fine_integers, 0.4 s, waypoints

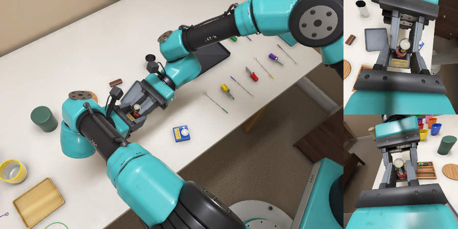R 715 -14 165, 25 95 -20, 97 -25 0, 26. L 721 6 150, -22 -82 -53, -97 26 1, 50. Camera 481 272 872, 18 -41 -90, -86 -51 5
71490,-1359,16480,-15583,-11986,-12746,2570,72051,559,14994,13661,-17636,7379,4958

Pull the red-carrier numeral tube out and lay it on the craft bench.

71488,-1344,16475,-15589,-11985,-12752,0,72053,561,15006,13658,-17634,7380,3983
